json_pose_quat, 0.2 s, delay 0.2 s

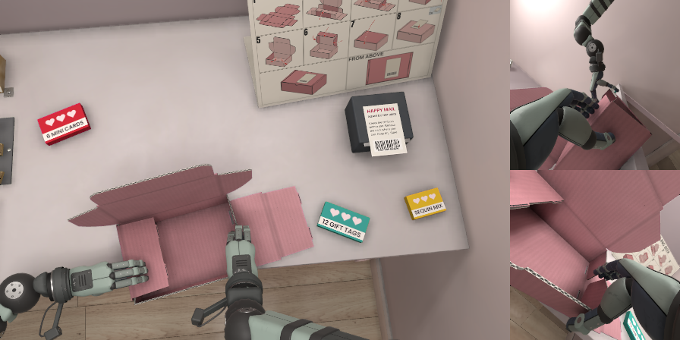R 527 -96 854, 13 1 -99, 99 2 13, 81, tips 13 -12 101, 17 83 106, 3 87 105, -10 92 101. L 491 107 868, 10 -64 -76, -11 75 -65, 48, tips 13 -9 104, 17 -69 105, 3 -70 105, -10 -70 102. Base. Camera 453 -122 1785, 26 -2 -97, -6 -100 1
{"right": {"position": [0.527, -0.096, 0.854], "rotation": [0.045, 0.700, 0.711, 0.049], "gripper": 0.081, "thumb": [0.013, -0.012, 0.101], "index": [0.017, 0.083, 0.106], "middle": [0.003, 0.087, 0.105], "ring": [-0.010, 0.092, 0.101]}, "left": {"position": [0.491, 0.107, 0.868], "rotation": [0.027, -0.069, 0.936, -0.345], "gripper": 0.048, "thumb": [0.013, -0.009, 0.104], "index": [0.017, -0.069, 0.105], "middle": [0.003, -0.070, 0.105], "ring": [-0.010, -0.070, 0.102]}, "base": [0.000, 0.000, 0.000]}

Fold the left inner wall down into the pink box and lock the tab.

{"right": {"position": [0.528, -0.096, 0.857], "rotation": [0.048, 0.699, 0.711, 0.052], "gripper": 0.063, "thumb": [0.013, 0.002, 0.105], "index": [0.017, 0.068, 0.106], "middle": [0.003, 0.075, 0.105], "ring": [-0.010, 0.078, 0.102]}, "left": {"rotation": [0.027, -0.070, 0.936, -0.344], "thumb": [0.013, -0.009, 0.105], "index": [0.017, -0.069, 0.106], "middle": [0.003, -0.069, 0.105], "ring": [-0.010, -0.069, 0.102]}}
